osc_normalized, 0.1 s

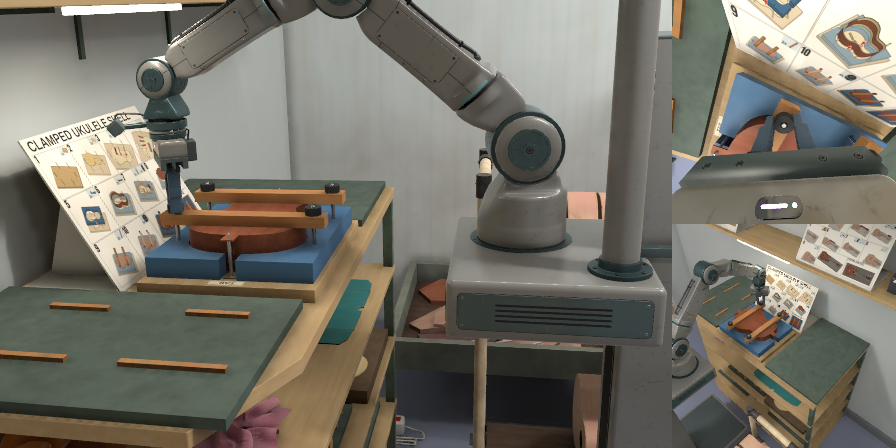R 665 23 1008, 0 0 -100, 52 -86 0, 27. Base. Camera 104 1244 1346, 21 -94 -28, -98 -20 -4

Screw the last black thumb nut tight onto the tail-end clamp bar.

[0.000, 0.000, 0.000, 0.002, -0.005, -0.023, 0.24, 0.000, 0.000, 0.000]
